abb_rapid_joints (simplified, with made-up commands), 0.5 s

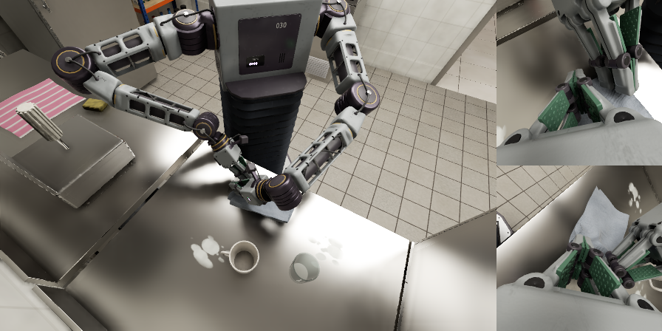R joints 76 78 -103 140 41 -37 6, 449 -157 32, 51 46 -73, 86 -38 35, 0. L joints 71 0 -83 59 115 -82 -89, 483 -202 33, -55 -44 -71, -61 79 -1, 0. Torso joints 335. Camera 847 -264 705, -55 15 -82, 24 97 2
T_ROB_R: MoveAbsJ [75.8,78.4,-103.0,139.5,41.5,-36.9,6.3], v10, fine, tool0;
T_ROB_R: g_MoveTo 0.0;
T_ROB_L: MoveAbsJ [70.8,0.0,-82.8,59.1,114.9,-82.2,-88.6], v10, fine, tool0;
T_ROB_L: g_MoveTo 0.0;
Set_torso [334.6];

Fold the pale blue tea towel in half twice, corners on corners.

T_ROB_R: MoveAbsJ [76.4,78.4,-103.1,138.3,45.8,-35.9,3.9], v10, fine, tool0;
T_ROB_L: MoveAbsJ [70.7,-0.1,-82.9,58.9,114.9,-82.2,-88.7], v10, fine, tool0;
